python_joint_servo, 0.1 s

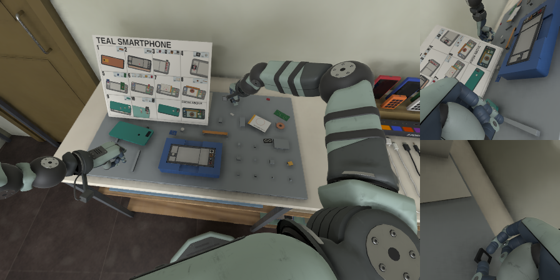R joints 101 37 50 74 33 10 -44, 646 -297 33, 1 0 -100, 99 -11 1, 6, tips 14 26 91, 15 51 91, 6 37 55, -8 35 49. L joints 131 18 -11 120 -45 6 -78, 460 161 89, 17 -15 -97, -53 82 -22, 0, tips 18 -37 67, 15 -39 104, 5 -36 62, -8 -33 56. Torso joints 761. Base. Head -18 57. Camera 122 -21 631, 51 -16 -84, -31 -95 0
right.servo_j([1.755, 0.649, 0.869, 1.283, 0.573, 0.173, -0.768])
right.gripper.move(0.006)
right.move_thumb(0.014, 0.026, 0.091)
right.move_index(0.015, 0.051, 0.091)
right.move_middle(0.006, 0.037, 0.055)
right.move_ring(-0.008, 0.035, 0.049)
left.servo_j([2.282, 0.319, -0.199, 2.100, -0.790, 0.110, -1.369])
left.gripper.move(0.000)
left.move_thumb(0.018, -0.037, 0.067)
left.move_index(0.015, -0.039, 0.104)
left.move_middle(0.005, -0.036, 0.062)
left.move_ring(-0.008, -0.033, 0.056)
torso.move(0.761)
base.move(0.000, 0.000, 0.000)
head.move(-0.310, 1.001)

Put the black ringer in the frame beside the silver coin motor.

right.servo_j([1.820, 0.679, 0.898, 1.496, 0.690, 0.309, -0.631])
right.gripper.move(0.000)
right.move_thumb(0.015, 0.029, 0.089)
right.move_index(0.016, 0.047, 0.090)
right.move_middle(0.006, 0.037, 0.056)
right.move_ring(-0.008, 0.034, 0.050)
left.servo_j([2.260, 0.240, -0.171, 1.927, -0.790, -0.132, -1.386])
left.move_thumb(0.018, -0.037, 0.068)
left.move_index(0.015, -0.040, 0.105)
head.move(-0.307, 1.000)
